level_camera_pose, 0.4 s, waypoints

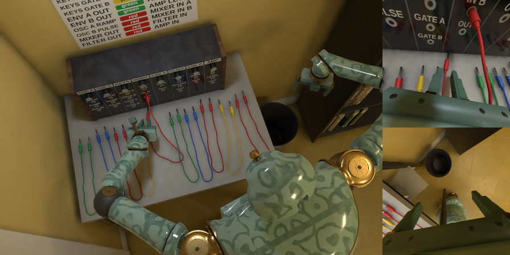R 403 1302 654, 1 100 0, 97 -1 -24, 110. L -270 1378 558, -1 64 76, 100 -2 2, 20. Base. Camera 2227, -5 93 36, 100 6 0
R601826413501600500597499476110 L432845389499564576600498502020 B500500500

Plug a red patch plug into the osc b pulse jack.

R601826414 L433853399499565576600498503020
